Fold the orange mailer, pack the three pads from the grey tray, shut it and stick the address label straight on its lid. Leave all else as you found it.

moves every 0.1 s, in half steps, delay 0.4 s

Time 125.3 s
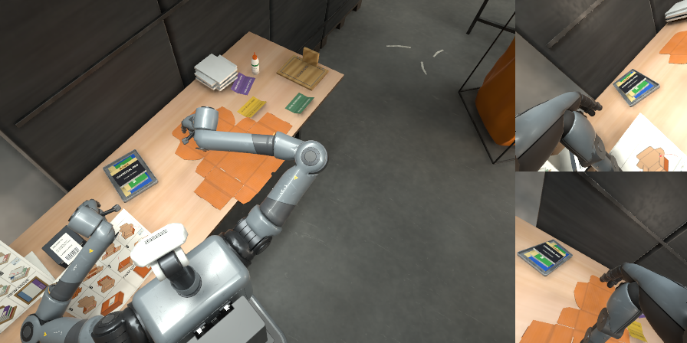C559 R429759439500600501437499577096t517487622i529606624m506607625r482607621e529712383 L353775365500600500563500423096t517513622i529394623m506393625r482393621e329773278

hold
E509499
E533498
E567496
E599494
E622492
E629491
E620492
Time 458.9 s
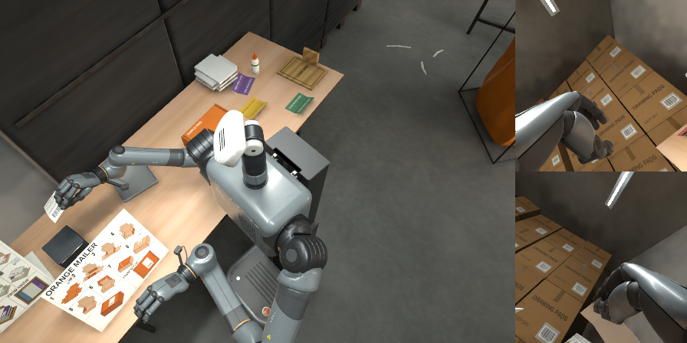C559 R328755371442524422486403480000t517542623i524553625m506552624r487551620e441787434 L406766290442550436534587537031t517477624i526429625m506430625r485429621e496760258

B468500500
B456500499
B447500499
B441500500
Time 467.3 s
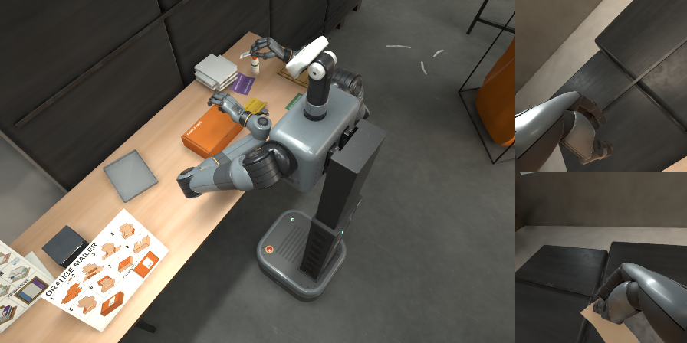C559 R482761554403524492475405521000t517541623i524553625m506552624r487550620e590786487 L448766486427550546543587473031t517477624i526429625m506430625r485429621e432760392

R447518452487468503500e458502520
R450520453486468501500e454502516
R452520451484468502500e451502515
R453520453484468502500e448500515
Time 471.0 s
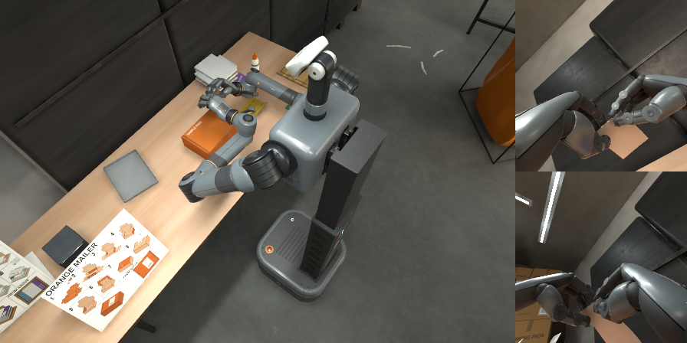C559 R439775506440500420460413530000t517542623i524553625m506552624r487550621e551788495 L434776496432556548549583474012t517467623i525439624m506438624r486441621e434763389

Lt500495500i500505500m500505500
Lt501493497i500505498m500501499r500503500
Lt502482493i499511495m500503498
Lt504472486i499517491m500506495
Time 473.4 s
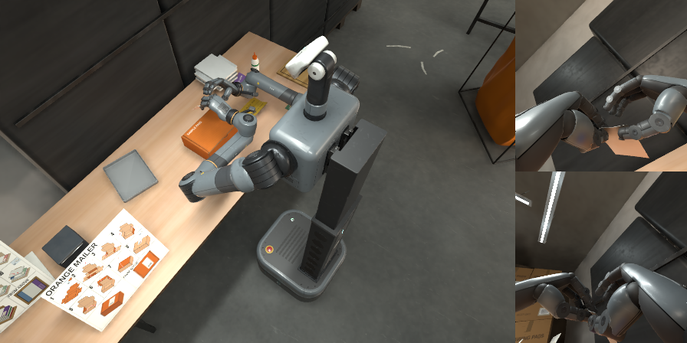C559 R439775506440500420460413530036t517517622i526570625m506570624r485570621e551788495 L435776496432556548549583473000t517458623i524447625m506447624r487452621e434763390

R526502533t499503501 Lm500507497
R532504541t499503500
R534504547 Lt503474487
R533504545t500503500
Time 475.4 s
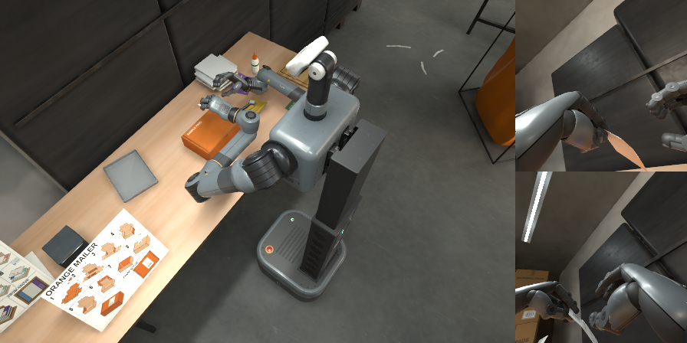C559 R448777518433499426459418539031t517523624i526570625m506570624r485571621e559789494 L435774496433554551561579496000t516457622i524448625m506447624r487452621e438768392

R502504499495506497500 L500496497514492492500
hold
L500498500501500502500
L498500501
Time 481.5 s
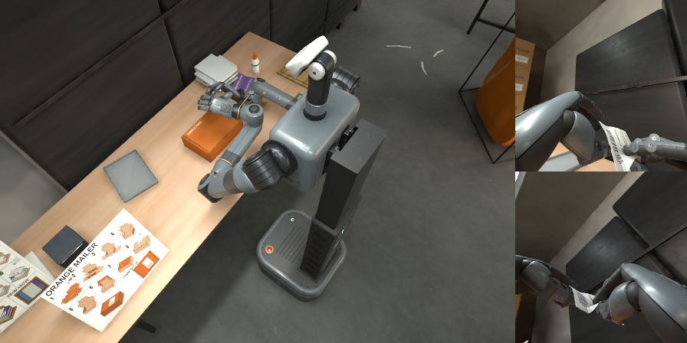C559 R436780508423497436460424552000t514542623i524550624m506558625r487548621e558792485 L435771495432548556570566528032t518480623i526431625m506431625r485431621e447776395

Rt508519492i499488495m500490495 L522486486488510507500t500491500e513516475
Rt507517493i499489495 L515490490483514514500t501491500e499506473
Rt507517493 L510494497480518516500t501493500
L507496499477520516500
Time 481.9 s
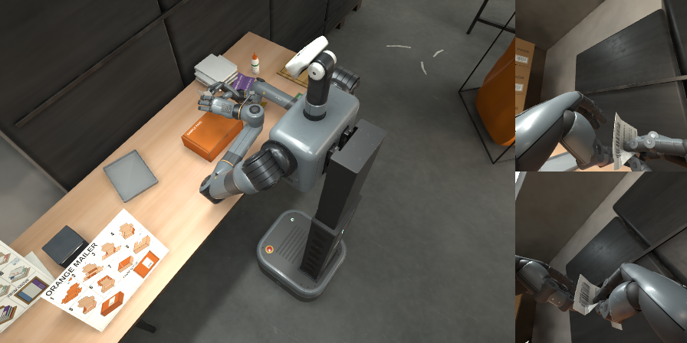C559 R436780508423497436460424552000t515543623i524551625m506556625r487548621e558792485 L436771494432549555570566528042t516488623i526429625m506429625r485430621e449778394

L507498499477520516500
L510498500477520516500
L510496500475520514500
L509496498475520514500
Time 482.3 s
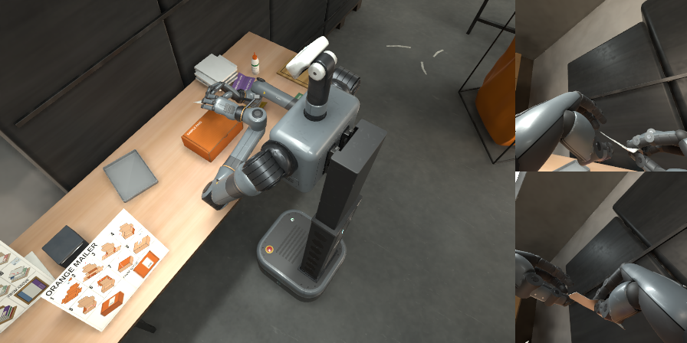C559 R436780508423497436460424552000t516542623i524552625m506556625r487548621e558793485 L440768492434550556567574513033t516479624i526429625m506429625r485429621e449779389

L507496499477520516500e468470479
L507496499477520516500
L507496499477520516500
L507498499481516512500
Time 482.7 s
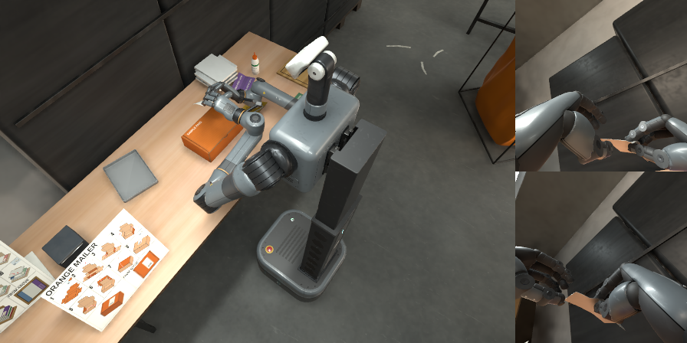C559 R436780508423497436460424552000t516542623i524552625m506555624r487548621e558793485 L442768492436552557559580492031t517477624i526429625m506429625r485429621e444775384

hold
hold
hold
hold
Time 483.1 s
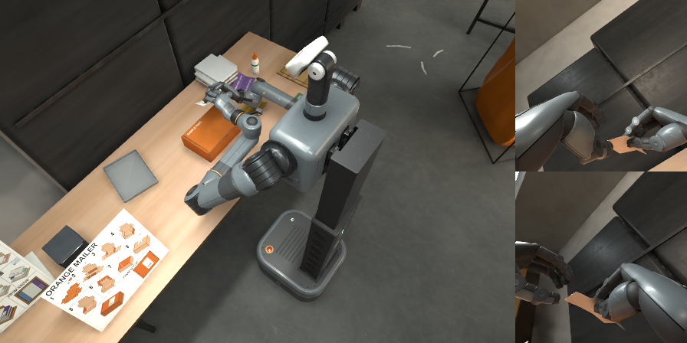C559 R436780508423497436460424552000t516542623i524552625m506555624r487548621e558792485 L444767492439555556544583467031t517477624i526429625m506429625r485429621e437769380

hold
L499500498
L497500500
hold
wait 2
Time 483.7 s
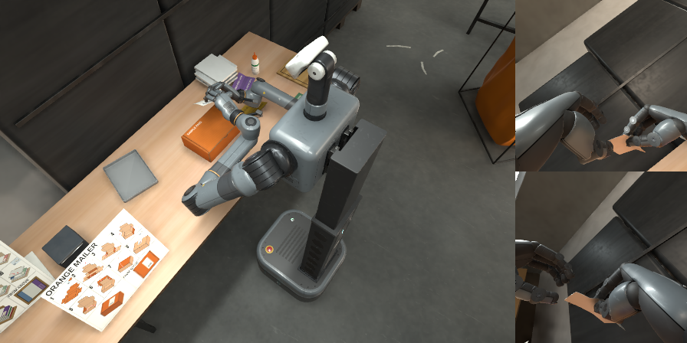C559 R436780508423497436460424552000t516542623i524552625m506555624r487548621e558792485 L444767492439556556541583462031t517477624i526429625m506429625r485429621e436768379

L494506502495510507500
L487514503488518514500
L484520502487522515500
L485520504487522513500e476460476
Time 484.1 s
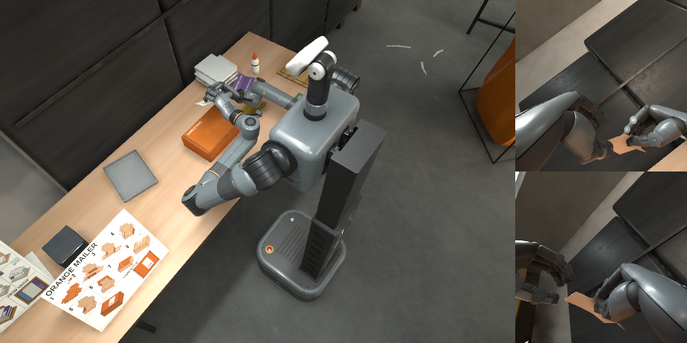C559 R436780508423497436460424552000t516542623i524552625m506555624r487548621e558792485 L444767492439556556541583462031t517477624i526429625m506429625r485429621e436768379

L485516507490516510500
L486514511493510508500t500497500i500503500m500503500r500503500
L487512513i500502500m500501500r500505500
L489510511t501488497i499507498m500504499
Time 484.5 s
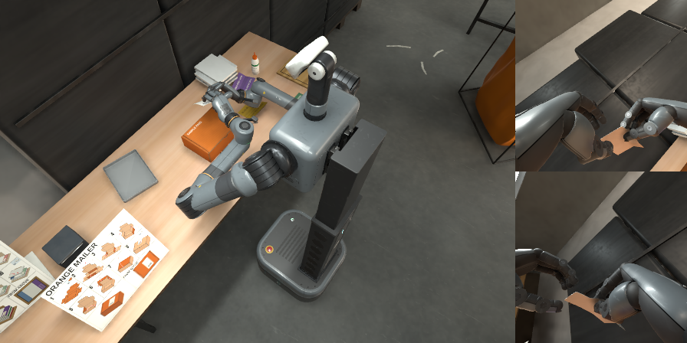C559 R436780508423497436460424552000t516542623i524552625m506555624r487548621e558792485 L442770493441555559528583451031t517477624i526429625m506429625r485429621e433763374

L495506507t500497500i500503500m500504500
L498502501t501492498i500505499m500503499
Lt500503501i500498501m500501500
Rt507517493i499487495m500492496 Lt500498500i500501500m500501500r500504500
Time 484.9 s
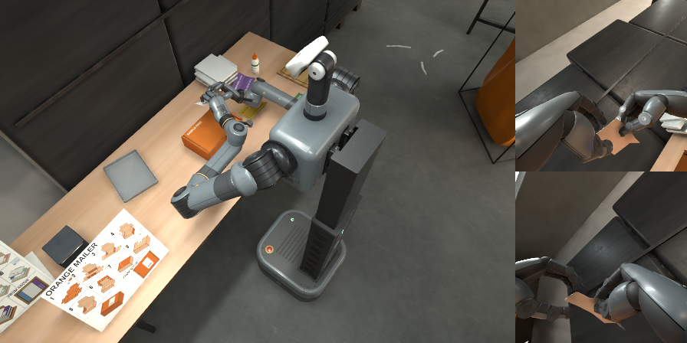C559 R436780508423497436460424552000t516542623i524552625m506555624r487548621e558792485 L439773495442555561521582446027t517475624i525431625m506431625r486433621e430758373

Lt501491498i500505499m500503500
Lt499499501i500504501m500504501r500504500
Lt499499501m500504500r500505500
Lt499501502i500502501m500504501r500505500
Lt500497501i499506500m500505500r500505500
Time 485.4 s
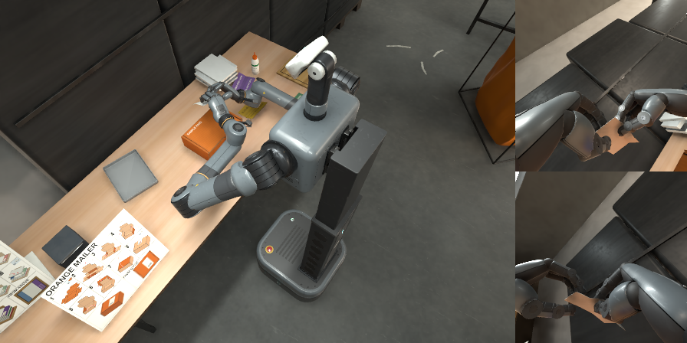C559 R436780508423497436460424552000t516542623i524552625m506555624r487548621e558792485 L438774496443555561521582446018t517469623i525434624m506434624r486435621e430759373

Lt500496500i499507499m500505500r500505500
Lt500494500i499507500m500506500r500505500
Lt500494500i499506500m500506500r500505500
Li500503500m500503500
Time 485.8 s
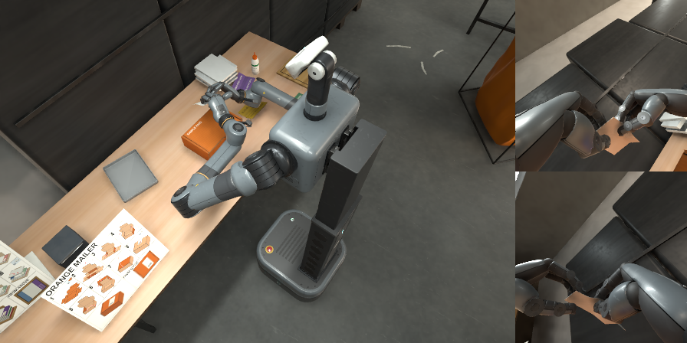C559 R436780508423497436460424552000t517542623i524552625m506555624r487548621e558792485 L438774496443555561521582446011t517466624i525439625m506439625r486441621e430759373

Lt502488495i499508496m500503497r500504500
Lt503477489i499513493m500506496
Lt504471485i499517491m500508495
Lt504473487
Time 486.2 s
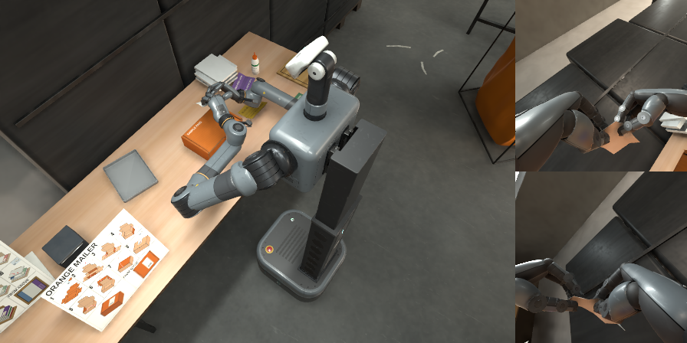C559 R436780508423497436460424552000t517542623i524552625m506555624r487548621e558792485 L438774496443555561521582446000t517462624i524446626m506445625r487447621e430759373

Li499518492m500509496r500501500
Ri499487494
hold
hold
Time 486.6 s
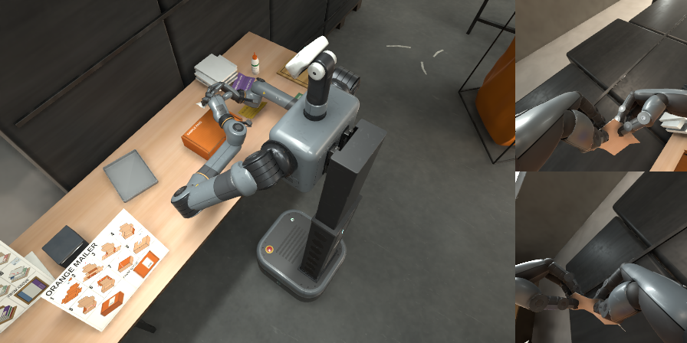C559 R436780508423497436460424552000t517542623i524552625m506555624r487548621e558792485 L438774496442555561521582447000t517459623i524446625m506446624r487450621e430759373

Rt503509497i499494498m500496498
Rt500501500i500500501m500500501
Rt500499500i500501500m500501500r500501500
Rt500499500i500502500m500502500r500502500
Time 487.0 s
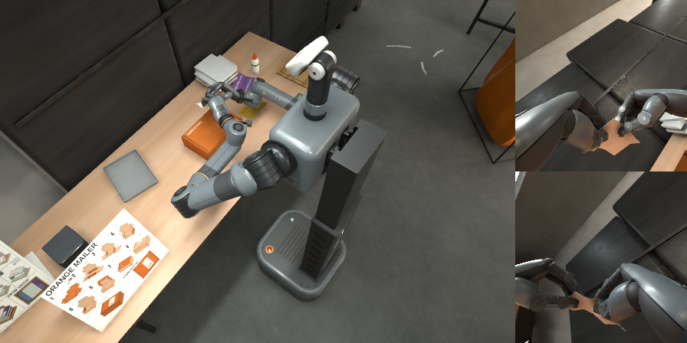C559 R436780508423497436460424552000t517541623i524552625m506555624r487548621e558792485 L438774496442554561521582447000t516458623i524447625m506446624r487451621e430759373

Rt500498499i500504500m500502499r500503500
Rt500498500i500503500m500503500r500504500
Rt500491500i501511501m500508500r499513501
Rt501487500i501511500m500509500r499511500
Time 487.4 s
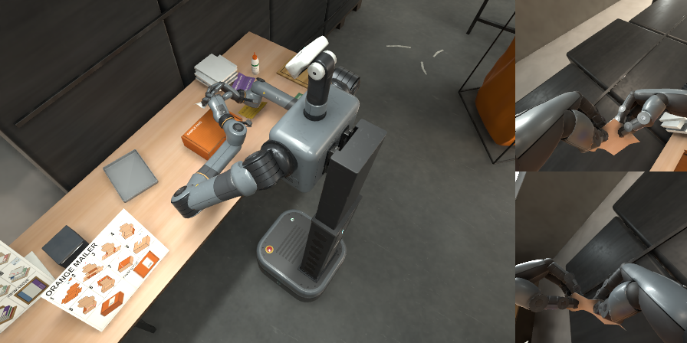C559 R436780508423497436460424552000t516540624i524553625m506556625r487548621e558792485 L438774496442555561521582447000t516458623i524447625m506446624r487452621e430759373

Rt501487500i501508500m500506500
Rt501490499i500503499m500502500r499506500
hold
hold
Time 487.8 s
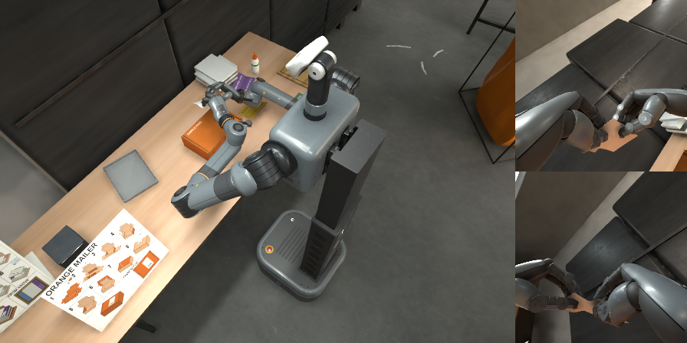C559 R436780508423497436460424552006t516536623i524557625m506560625r487554621e558792485 L438774496443555561521582446000t516458623i524447624m506446624r487452621e430759373

Rt500494500i501506500m500505500r499507500
hold
hold
Ri500501500
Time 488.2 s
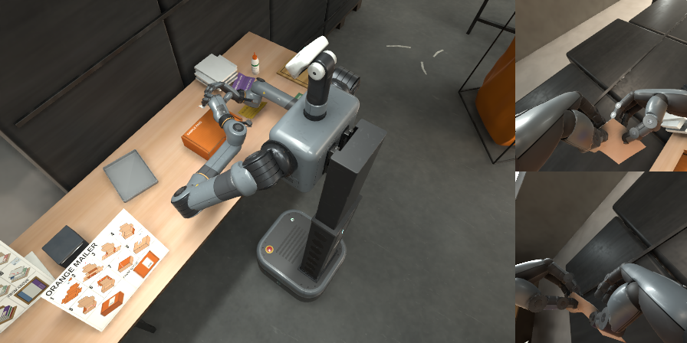C559 R436780508423497436460424552026t517523623i525565625m506566625r486564621e558792485 L438774496443555561521582446000t516458623i524447624m506445625r487452621e430759373

R507500505t499500501
R518502514t499501501e515498509 Lt505476488m500510494
R526502520t499502501e520498512
R531502527t498502500
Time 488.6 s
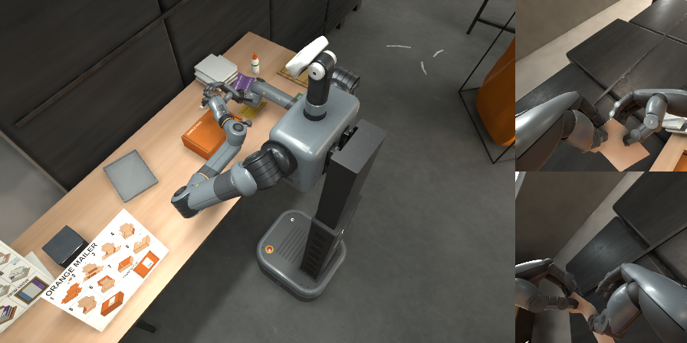C559 R436780508423497436460424552036t518518623i526571625m506570625r485571621e558792485 L438774496443555561521582446000t516458623i524447624m506445625r487452621e430759373

R535504531t497502500
R538506536
R540508538t495502499
R536510536t493502498 Lt500474487i499516492m500507497
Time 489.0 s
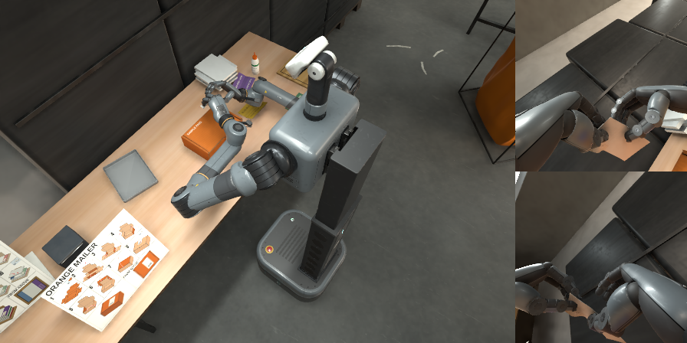C559 R439779510423496436460424552034t519520624i526570625m506571625r485571621e560792486 L438774496443555561521582446000t517458623i524447624m506446624r487452621e430759373

R527510532t492502498
Rt491502498
Rt490502498
Rt489503498
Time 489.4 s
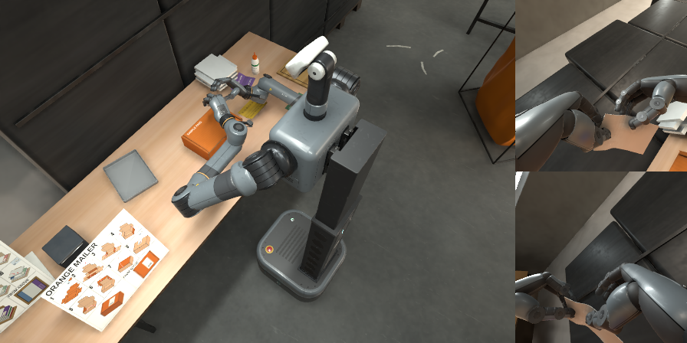C559 R445779514424496435460424552033t522521625i526570625m506571625r485571621e563792487 L439775497444555562521581446000t523458623i524447625m506448623r487452621e431759374

Rt489503498
R505510513t489502498
R495512509
R485512507t491501498
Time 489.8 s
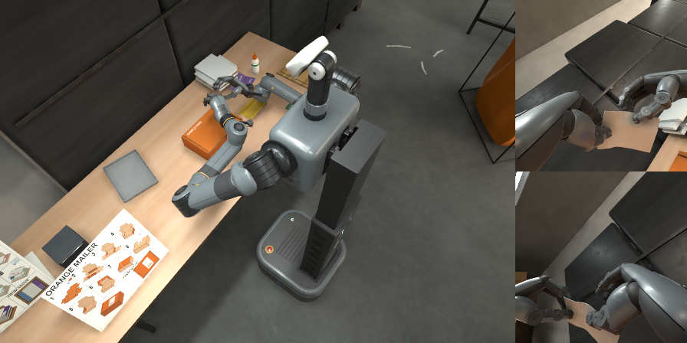C559 R447779516424495436461425552032t521522624i526570625m506571625r485571621e564792487 L439775497444555562521581446000t525456622i524446625m506448624r487452621e431759374

R480512503
R477510503 L496494495
R477510503t494498499
R474508500t499497500
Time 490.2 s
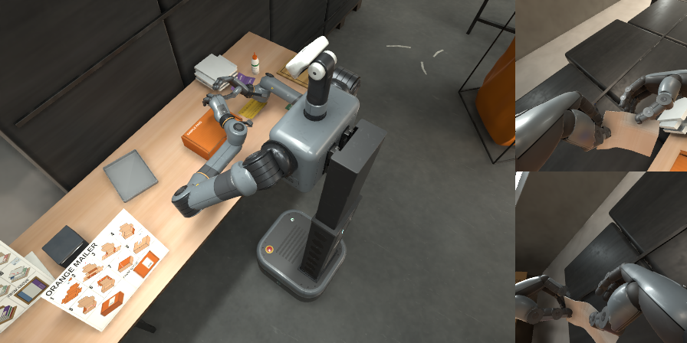C559 R446779516424495436460425552030t516524623i526570625m506571625r485571621e563792487 L439774497443555561521581446000t523456622i524445625m506447624r487452621e430759374

R472504497t501498501 Lt501478488i498519491
R471502495t505499502
R474504495t506500501e482496509
R476502496
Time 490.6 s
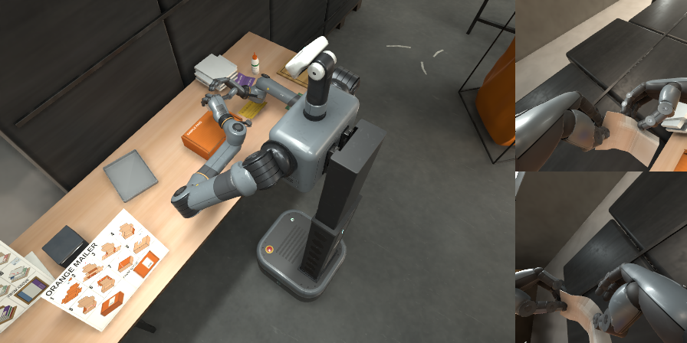C559 R441781516423496436460425552029t510525622i526570625m506571625r485571621e559792488 L438774496442555561521582446000t521455622i524445625m506447624r487452621e430759373

R479502496
R484500495t501500500
hold
R499500498 Lt502477489
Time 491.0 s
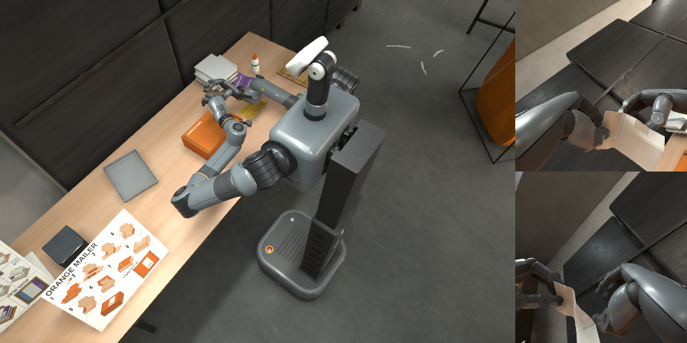C559 R435782515423496436460424552032t512522623i526570625m506571625r485571621e554791489 L438774496442555561521582446000t522455622i524445625m506447624r487452621e430759373

hold
hold
R511498514
R523496530
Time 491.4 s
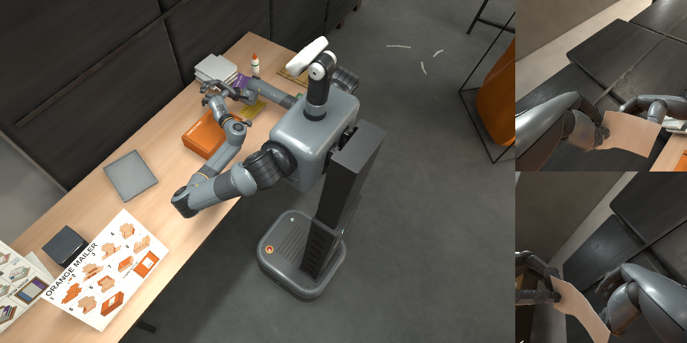C559 R431783515423497436460424552031t516523623i526570625m506571625r485571621e551790490 L438774496443555561521582446000t522455622i524445625m506447624r487452621e430759373

R531494539
R535494541 L501500502501498502500
R541494534 L501500502501492512500
R546496523 L503500500501486524500
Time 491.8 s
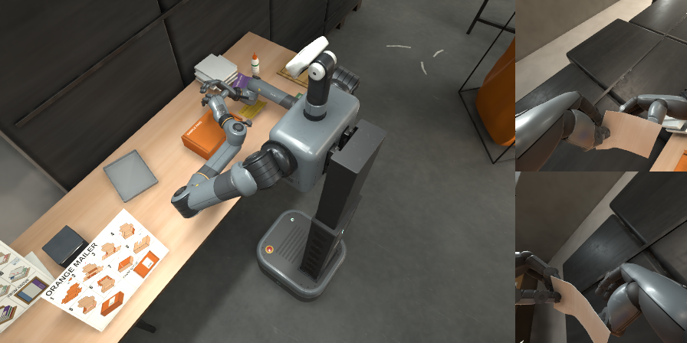C559 R432783516423497436460424552031t516523623i526570625m506571625r485571621e551790490 L438774496443555561521582446000t522455622i524444625m506447624r487452621e430759373

R546496504e542502498 L503500500503482530500t503477488i498520491m500508496
R548496490 L504500502505482532500
R542496485 L504502502503482530500
R531498488 L503502500503482530500e511514537
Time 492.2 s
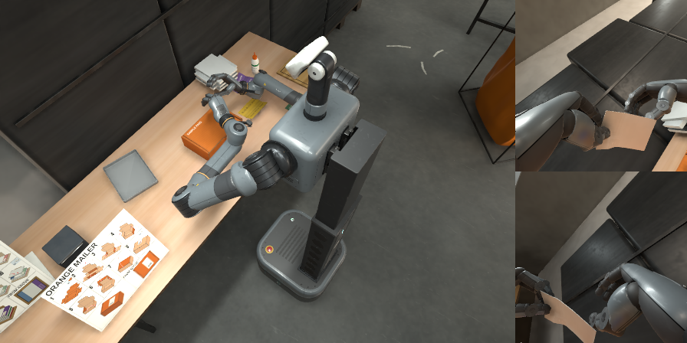C559 R438781523423497436460425552031t516523623i526570625m506571625r485571621e556790493 L438774496441553560520582447000t522455622i524444625m506447624r487452621e431760374

R517498492 L501502502503482530500
L500502503503482530500
L498500504503480530500
L500500503502482529500
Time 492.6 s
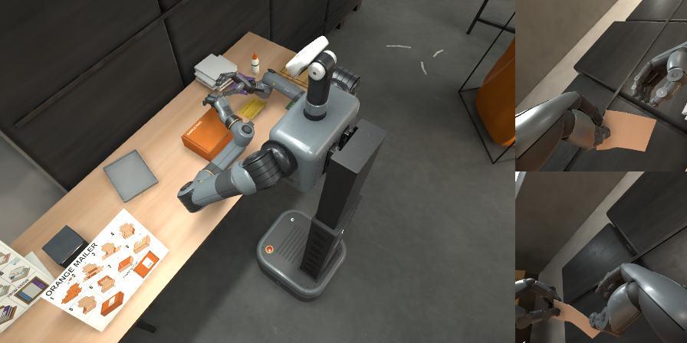C559 R450781523423497436460425552031t516523623i526570625m506571625r485571621e565791490 L438773496422535551507587452000t523455622i524444625m506448624r487452621e434764381

L501500502501490517500
hold
hold
hold
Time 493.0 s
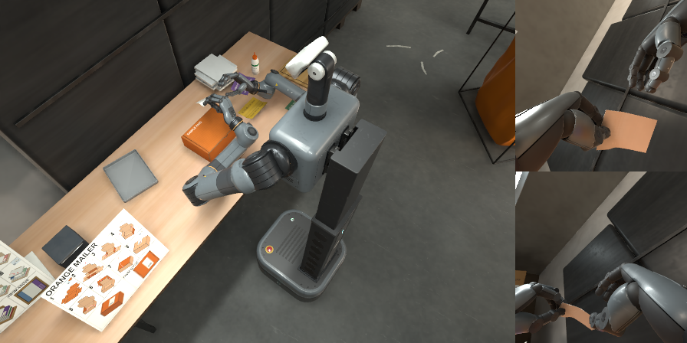C559 R452780522423497436460424552031t516523623i526570625m506571625r485571621e567791489 L438773496409514540493589454000t523455622i524444625m506448624r487452621e437767389

R507500502509500488500t500495500i501505500m500505500r500505500 L502504499499498498500
R512502503519498475500t500497500i500503500m500503500r500503500 L502510499499496496500
R517502502523498472500t500492500i501508500m500508500r499507500 L504512499498494494500
R518500504523498472500t500498500i500502500m500502500r500501500 L506512501495494494500
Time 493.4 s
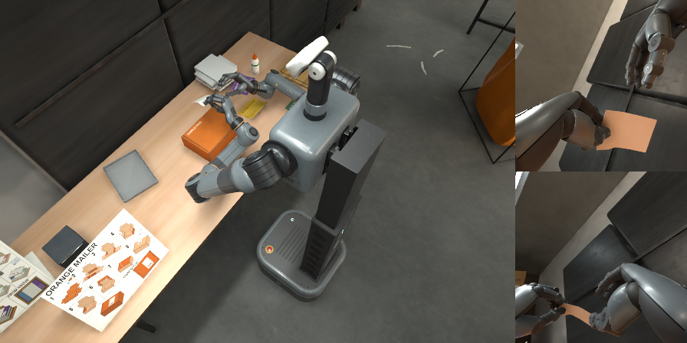C559 R452780522423497436460424552031t516523623i526570625m506571625r485571621e567791489 L438772496407507536489588454000t523455622i524444625m506448624r487452621e438768391

R517500502523498472500t500493500i501507500m500507500r499506500e552462551 L506514501494492492500
R513500500523498472500t500498500i500501500m500501500r500502500e549456553 L504518499495492491500
R513502500522498473500t500493500i501507500m500507500r499507500e543450552 L504518499495492491500t503478488m500507496
R514502502521498471500t500498500i500501500m500501500r500502500e539444553 L504516499495492491500
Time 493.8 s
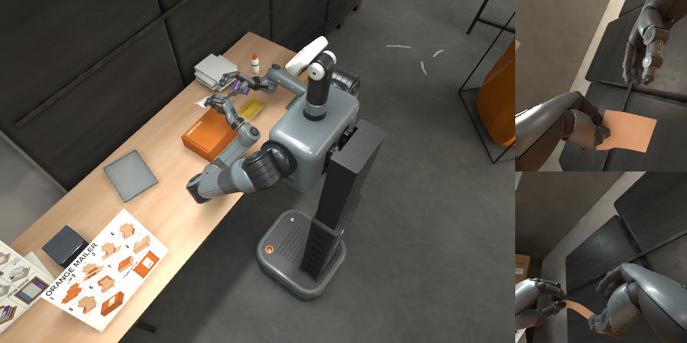C559 R453781522424511436451425545038t516520623i526574625m506574625r485575621e574788495 L438774496406509534492588453000t523455622i524444625m506448624r487452621e439770391

R514502502522498470500t501493500i501507500m500507500r499506500 L504516499497492492500
R513502500523498472500t501498500i500501500m500501500r500501500 L504518499495492491500
R511502501523498472500t500493500i501507500m500507500r499507500 L504516499495492491500
R510502500523498472500t500498500i500502500m500502500r500502500 L503516498495492491500
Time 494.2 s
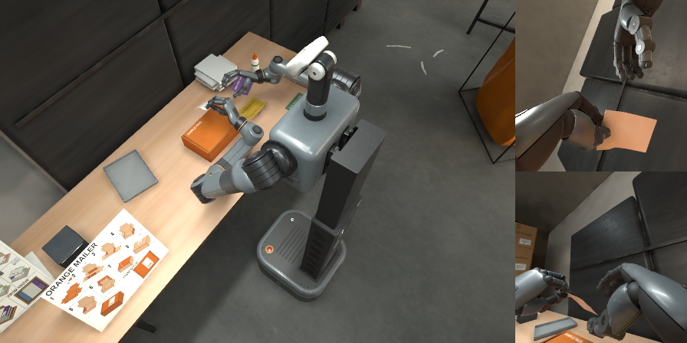C559 R457783523431541440433432530049t516514623i527580625m506580625r484580621e584779506 L439778495405517527501586449000t523455622i524444625m506448624r487452621e442772393

R512502499523498472500t500493500i501507500m500507500r499507500 L504516499495492491500
R513502500521498471500t500498500i500502500m500502500r500502500 L504516499495492491500
R513502500521498471500t500493500i501507500m500507500r499507500e500424538 L504516499497492492500
R512502499523498472500t500498500i500502500m500502500r500502500 L504516499495492494500
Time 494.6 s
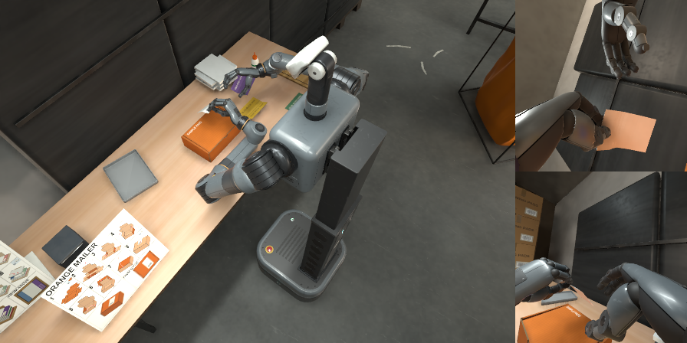C559 R460784524444564448419444519060t517509623i527585625m506585625r484585621e591765517 L440782495405524521509584447000t524455622i524444625m506448623r487452621e446775394

R512504499523498472500t500493500i501507500m500507500r499507500 L503512500495494494500
R510508497523498472500t500497500i500502500m500502500r500502500 L503510500498496494500
R505522491522498473500t500492500i501507500m500507500r499507500 L502508499499496496500e502500506
R498536484520498474500t500490499i501507500m500511500r499508500 L502506499498496497500
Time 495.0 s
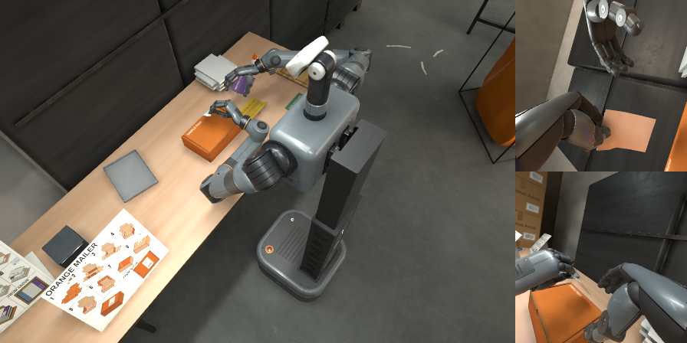C559 R463785524458580457410459511069t517504623i527590625m506590625r484590621e592749527 L441785495406530515517582445000t524455622i524444625m506448623r487452621e449778395

R489552476512498483500t500486496i501514496m500516497r499514497
R481560472505500493500t500484493i502516492m500517493r499513496 L500502500
R483552475502500499500t500482492i502516491m500516491r499514493 Lt503478489i498521490m500506497
R488532481i502514492m500511493
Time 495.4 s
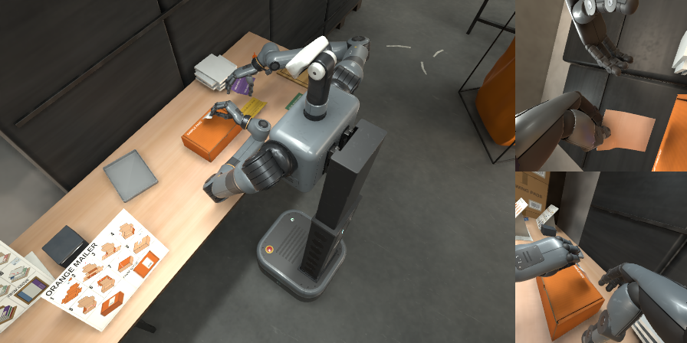C559 R466787524477593472403478504081t517498623i528596625m506595625r483595622e589742531 L441788495407534510523579444000t524455622i524444625m506448623r487452621e451779397

R495516491i501511493m500507496r499509494
Ri501507495m500503498r499507496
Ri501506495
Ri501505496r500502499
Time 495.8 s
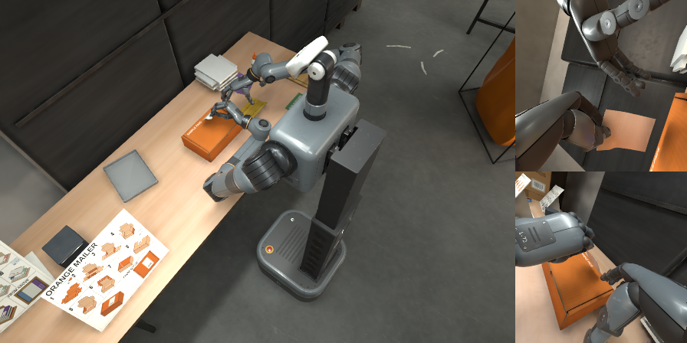C559 R463800519488597480401488502096t516478618i530612621m506616619r481612618e583750530 L441789495407535508525579443000t524455622i524444625m506448623r487452621e451779397

Ri501505496
Ri501504496
Ri501504496
Ri501504496
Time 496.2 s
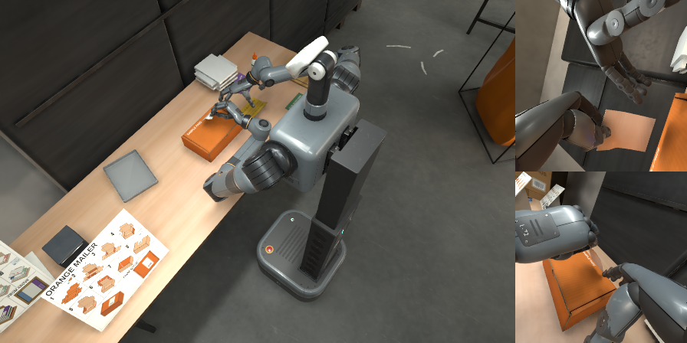C559 R462802518487597480401488502096t517475617i530619617m506623615r480622612e582751529 L441789495407535508525579443000t524455622i524444625m506448623r487452621e451779397

Ri501504496
Ri501504496
Ri500504496
Ri500504496
Ri500504496
Ri500503496
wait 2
Ri500499500 L501512502
Rt500497498i500498501 L501526502
L503530500
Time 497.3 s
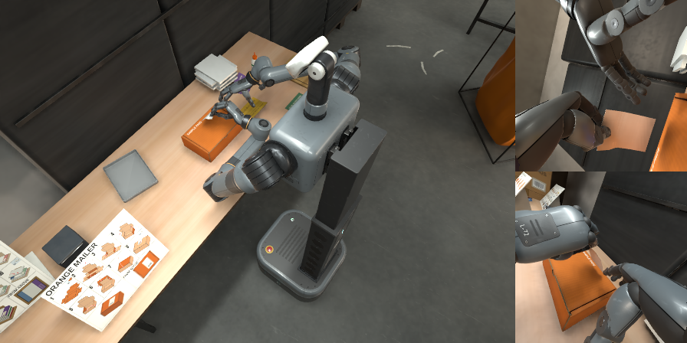C559 R462802518487597480401488502096t517474616i531623615m506623615r480622611e582751529 L441789495407535508525579443000t524455622i524444625m506448623r487452621e451779397

L506530498
L509528495
L509528493
L511526491499500496500
